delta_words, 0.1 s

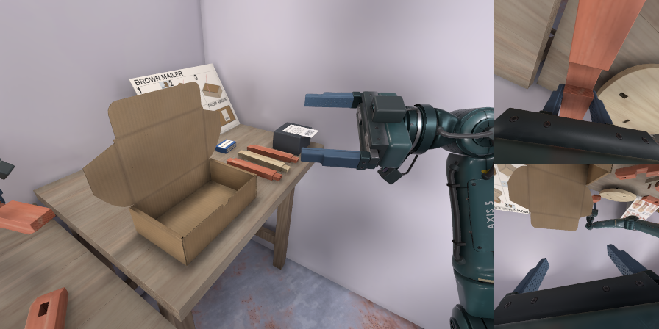R 98 135 343, -97 4 22, -19 37 -91, 110. L -561 341 387, -23 97 12, -26 6 -96, 44. Base. Camera 468, 0 51 86, 100 0 0

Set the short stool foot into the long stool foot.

R left 45 up 32 away 28 tipaway 7 cw 7 tipleft 2 L right 13 up 66 tipaway 3 cw 2 tipright 2 close 10
